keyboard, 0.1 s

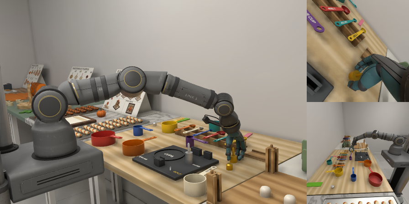R 263 426 1077, -17 98 -13, 77 21 60, 37, tips 12 15 104, 18 64 105, 4 64 105. Base. Camera 444, -1 19 98, 100 6 0

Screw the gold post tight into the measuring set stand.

> x6 thumb 1 4 0 index 0 -5 0 middle 0 -4 0
